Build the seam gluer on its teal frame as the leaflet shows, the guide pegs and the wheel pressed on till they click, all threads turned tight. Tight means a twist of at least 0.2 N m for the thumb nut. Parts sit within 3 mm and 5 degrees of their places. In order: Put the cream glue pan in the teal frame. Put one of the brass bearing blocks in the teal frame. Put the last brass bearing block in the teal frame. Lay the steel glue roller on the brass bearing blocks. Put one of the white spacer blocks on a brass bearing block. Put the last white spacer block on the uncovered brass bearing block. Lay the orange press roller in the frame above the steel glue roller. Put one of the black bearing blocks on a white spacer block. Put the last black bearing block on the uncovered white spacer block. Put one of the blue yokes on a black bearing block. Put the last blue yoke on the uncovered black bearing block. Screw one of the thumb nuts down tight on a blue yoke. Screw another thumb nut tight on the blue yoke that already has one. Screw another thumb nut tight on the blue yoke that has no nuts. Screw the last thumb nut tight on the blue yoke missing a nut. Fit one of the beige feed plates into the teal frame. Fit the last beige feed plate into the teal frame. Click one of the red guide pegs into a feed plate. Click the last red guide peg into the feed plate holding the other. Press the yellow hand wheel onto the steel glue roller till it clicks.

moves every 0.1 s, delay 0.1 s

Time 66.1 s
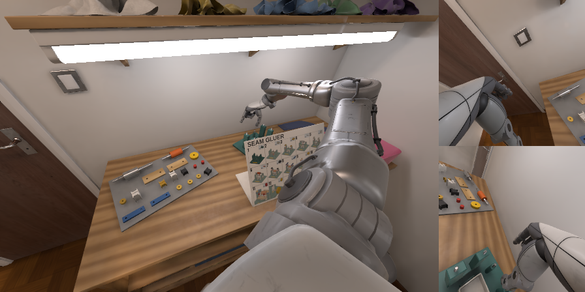C541 R549619440500600499412500547046t513516634i516609635m506547580r489544571e598544351 L376552305500600500570500428104t509510633i525388635m506387635r489387631e361537210 E456541

R501499510501520499500
R501498509501520500500t500502500
R502498508501520500500
R503499505501520500500
R503499503500520500500t500501500
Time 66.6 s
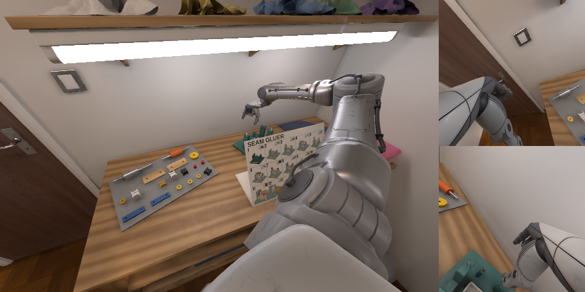C541 R550619446500600500437500578043t513518634i516609635m506547580r489544571e598541350 L376552305500600500570500428104t509510633i525388635m506387635r489387631e361537210 E456541

R504498500500520500500
R505498498501520500500t500501500
R505499495501520500500
R506500493500520500500
R507499492500520500500
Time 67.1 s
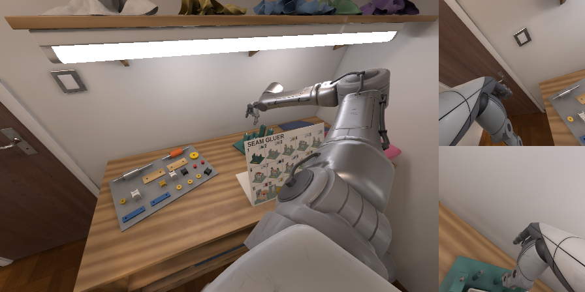C541 R552619446500600500465500594042t513519634i516609635m506547580r489544571e600538348 L376552305500600500570500428104t509510633i525388635m506387635r489387631e361537210 E456541

R506499492501521500500i500497501
R506499492501521500500t500512498i500485503m500500497r500500498
R506500492500520500500t500499500i500499500m501500500r500499500
R506499492500520500500t500500501i500501499m500500501r500500501
R506499493500520500500t500498501i500504498r500500501
